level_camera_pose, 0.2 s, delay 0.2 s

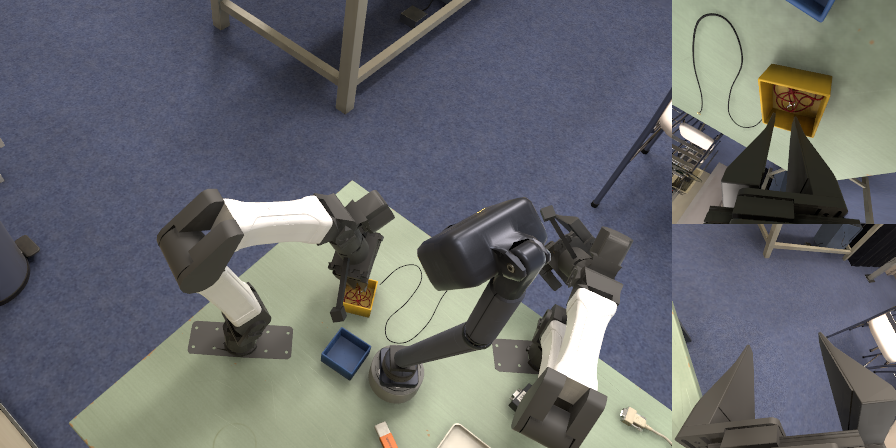R 492 987 703, -6 57 82, 71 -56 44, 75. L 122 1052 590, 34 92 19, -89 26 37, 20. Camera 1106, 6 82 57, 100 -7 0
R623747426494557582571444544075 L530763398534592519411526537020

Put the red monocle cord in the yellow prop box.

L527747396534592519411526537020
